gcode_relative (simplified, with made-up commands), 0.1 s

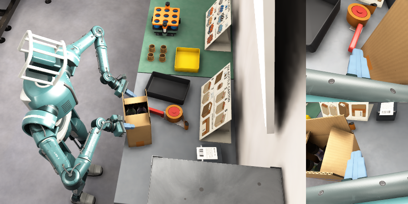R 471 -83 1127, 71 38 -60, 46 -89 -3, 0. L 429 221 989, 80 -14 -58, -11 -99 9, 0. Base. Camera 727 -1040 2703, -8 58 -81, 99 12 -2

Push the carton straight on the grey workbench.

T1 G91 G1 X-0.8 Y-3.2 Z-3.1 A0.1 B-1.6 C0.6 S0.3
T2 G91 G1 X-6.5 Y-9.3 Z-3.3 A0.6 B-2.1 C0.7 S0.1
